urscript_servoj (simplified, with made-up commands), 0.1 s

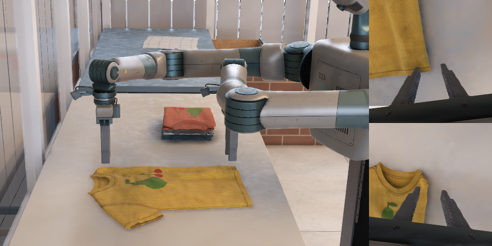R joints 80 46 -73 83 -96 95 -124, 692 -343 50, 3 8 -100, -36 -93 -9, 50. L joints 89 -17 -89 104 90 -96 100, 336 -206 49, 3 8 -100, -36 -93 -8, 50. Torso joints 591. Base. Camera 1246 1284 792, -42 -84 -35, -90 44 2
right: servoj([1.4041, 0.8013, -1.2740, 1.4401, -1.6681, 1.6551, -2.1610])
right: rq_move(156)
left: servoj([1.5614, -0.3009, -1.5584, 1.8145, 1.5723, -1.6705, 1.7513])
left: rq_move(156)
set_torso([0.591])
set_base([0.000, 0.000, 0.0000])

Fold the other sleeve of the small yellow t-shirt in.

right: servoj([1.4671, 0.7512, -1.2956, 1.4189, -1.6796, 1.7443, -2.1300])
left: servoj([1.5765, -0.2407, -1.4900, 1.8691, 1.5966, -1.6584, 1.7463])
